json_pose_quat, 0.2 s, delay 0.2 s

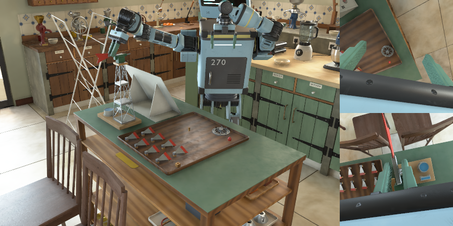R 508 -663 1298, 33 -39 -86, -76 -65 1, 20. L 361 -65 1306, 0 0 -100, 0 100 0, 110. Base. Camera 2199 -320 1692, -92 -2 -40, -2 100 -1
{"right": {"position": [0.508, -0.663, 1.298], "rotation": [0.112, 0.878, -0.400, 0.238], "gripper": 0.020}, "left": {"position": [0.361, -0.065, 1.306], "rotation": [0.000, -0.001, 1.000, 0.000], "gripper": 0.110}, "base": [0.000, 0.000, 0.000]}

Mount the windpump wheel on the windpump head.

{"right": {"position": [0.496, -0.624, 1.325], "rotation": [0.103, 0.866, -0.434, 0.225]}}
